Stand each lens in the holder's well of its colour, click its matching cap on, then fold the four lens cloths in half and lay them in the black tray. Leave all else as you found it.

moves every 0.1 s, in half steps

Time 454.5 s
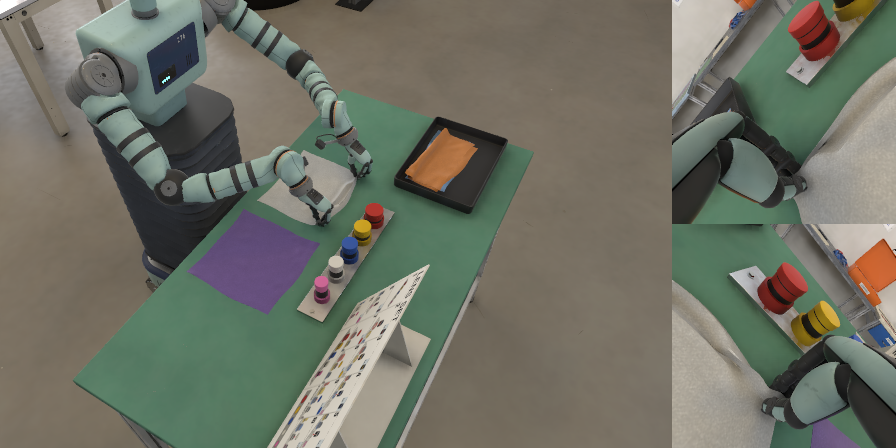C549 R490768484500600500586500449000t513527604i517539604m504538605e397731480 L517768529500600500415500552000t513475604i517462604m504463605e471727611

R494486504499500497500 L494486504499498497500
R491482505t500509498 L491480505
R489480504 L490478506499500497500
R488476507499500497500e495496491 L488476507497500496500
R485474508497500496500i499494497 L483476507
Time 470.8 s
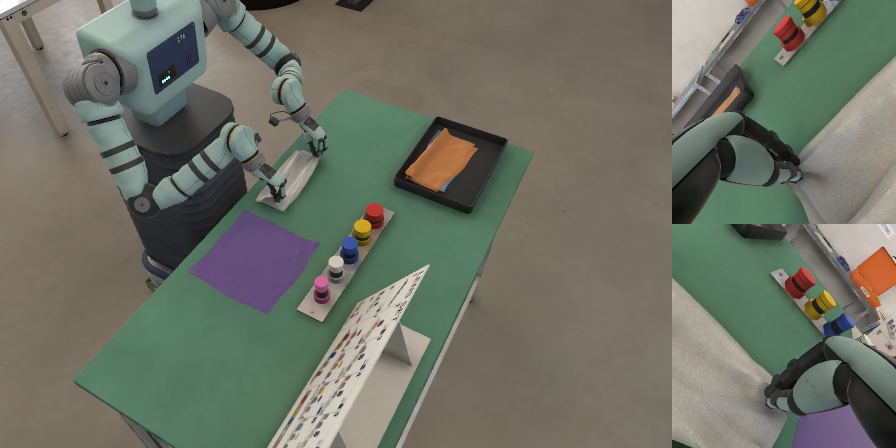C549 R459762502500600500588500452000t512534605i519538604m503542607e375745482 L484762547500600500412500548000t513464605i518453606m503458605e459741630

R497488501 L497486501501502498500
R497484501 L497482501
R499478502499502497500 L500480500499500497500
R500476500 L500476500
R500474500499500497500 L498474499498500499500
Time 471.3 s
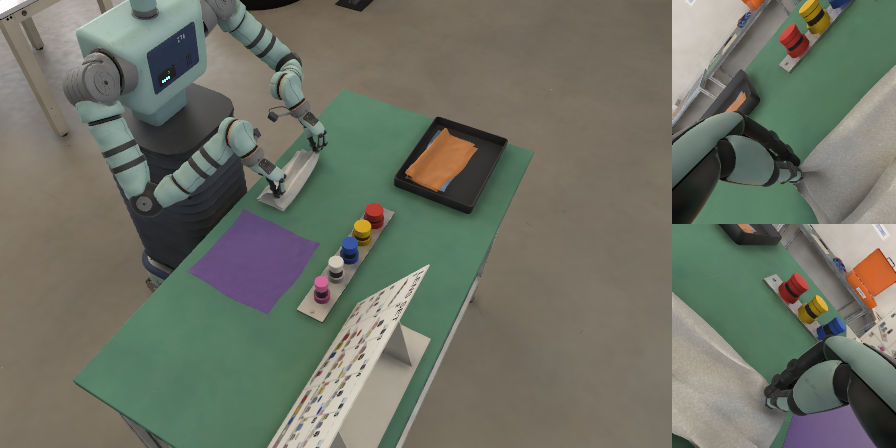C549 R459758502501600499587499451000t512534605i519538604m503542607e377746483 L484758547501600499413501548000t513464605i518453606m503458605e459740629

R499474502 L498474499
R499474502498500499500 L497474501499500497500
R500476500498500499500 L499476502
R500478500e509494495 L500478500
R499480502499500497500 L498480499
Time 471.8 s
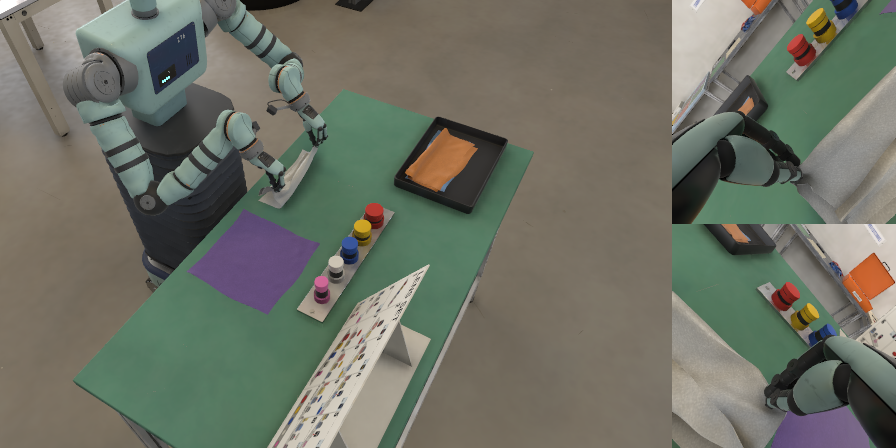C549 R459752502503600498587497452000t512534605i519538604m503542607e379745484 L484752547502600499413503548000t513464605i518453606m503458605e460739627

R497484501 L498484499
R497490501 L497490501
L497494501
L497496501499500497500
hold
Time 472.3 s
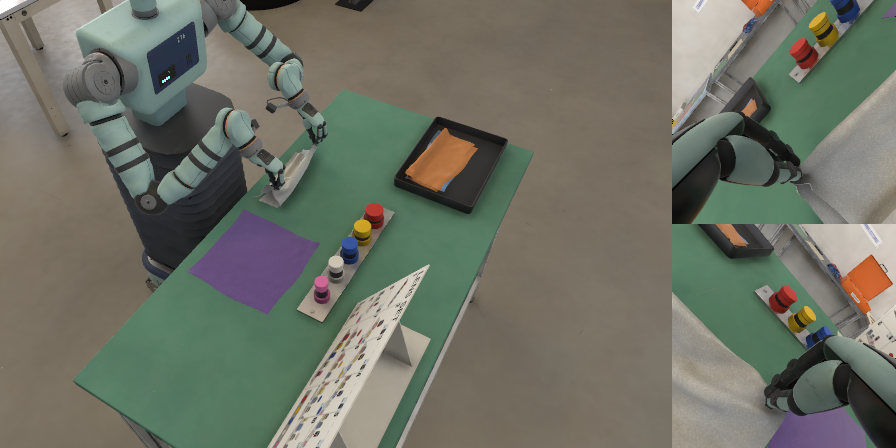C549 R459750502503600498587496452000t512534605i519538604m503542607e380745484 L484750547503600498413504548000t513464605i518453606m503458605e461739627

L497498501500500500500
hold
hold
hold
hold
R500494500 L500494500
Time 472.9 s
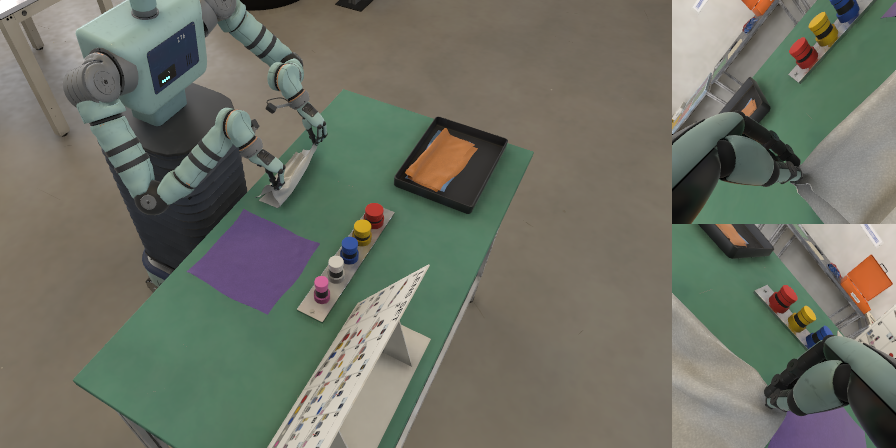C549 R459750502503600498587496452000t512534605i519538604m503542607e380745484 L484750547503600498413503548000t513464605i518453606m503458605e461739627

R500492500 L500492500
R501488498498500499500 L500488500499500497500
R504482497497500496500 L503484499
R504478497 L505478498497500496500
R504474497497500496500 L506474496497500496500
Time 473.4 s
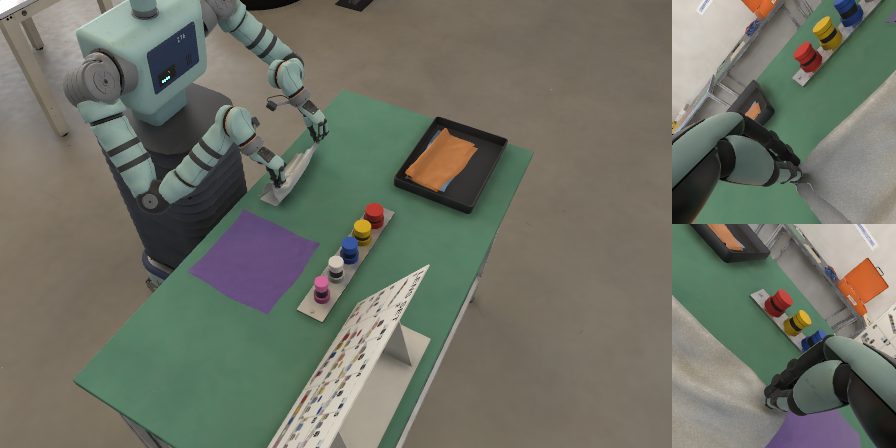C549 R460747501505600497587495452000t512534605i519538604m503542607e382744484 L485747547505600497413505548000t513464605i518453606m503458605e462738626

R506472496498500495500 L506472496497500496500
R506472496498500495500 L506472496498500495500
R506472496497500496500 L507470495496500494500
R509470495495500496500 L507470495495500496500
R510472494496500494500 L509472495498500495500
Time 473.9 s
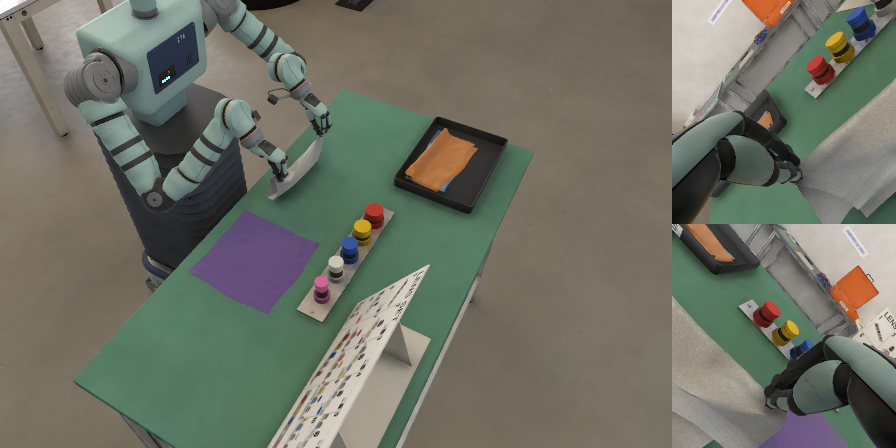C549 R463740500509599495587490452000t512534605i519538604m503542607e385742484 L488740545509599495413510548000t513464605i518453606m503458605e464736623

R512472493496500494500 L512474495498500495500e514484494
R515472492496500494500 L515474492496500494500e516482494
R518476491496500494500 L518474491495500493500
R519476489497500492500 L518474491495498493500
R520474490495500491500 L520474490495498491500
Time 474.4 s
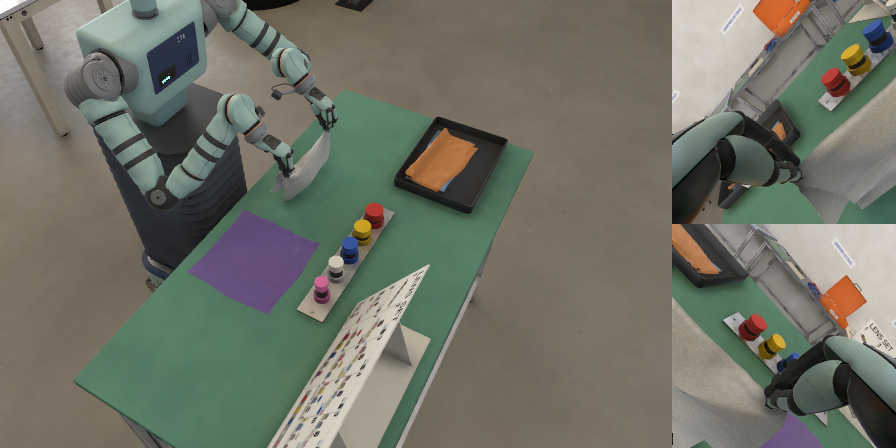C549 R468734497515599492586483452000t512534605i519538604m503542607e389738482 L493734543515599492414517547000t513464605i518453606m503458605e467733622

R521474488495498491500e512476479 L520476490495500491500
R521476488496498494500e512476479 L520476490496500494500
R520476490496500494500 L520476490496500494500
R518478491495500491500 L520476492495500491500
R515480492 L515478492
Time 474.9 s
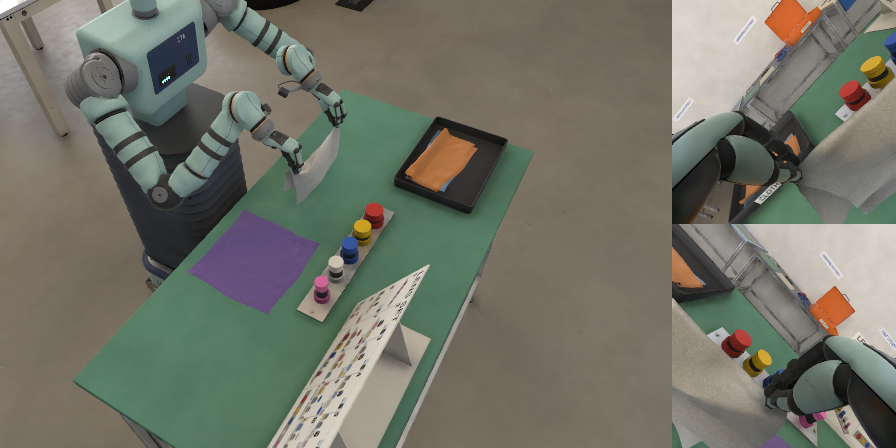C549 R475728494522597488585475454000t512534605i519538604m503542607e393733478 L500728540522597488415525546000t513464605i518453606m503458605e470729620

R512484493498500495500 L512484495497500496500
R509488495497500496500 L508488497497500496500
R503490499 L504490497
R500494500499500497500
hold
